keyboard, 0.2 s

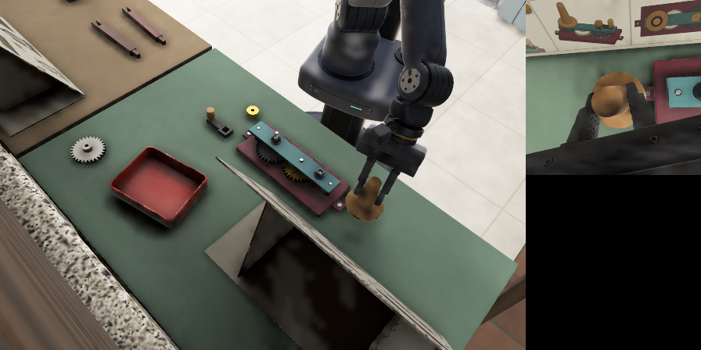R 243 665 441, -26 87 -43, -85 0 52, 32. Base. Camera 761, 5 81 58, 100 -6 0

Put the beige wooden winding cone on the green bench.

> d12 f22 s9 q3 x32
